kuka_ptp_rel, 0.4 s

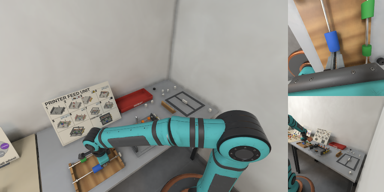R joints -24 -1 117 0 64 131, 561 224 33, 0 -1 -100, 96 -28 1, 5. Camera 143 375 793, 51 -61 -61, -78 -63 -1

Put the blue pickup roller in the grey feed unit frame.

PTP_REL {A1 4.57, A2 -4.65, A3 0.22, A4 0.04, A5 4.39, A6 -4.62}
GRIP(0.0)
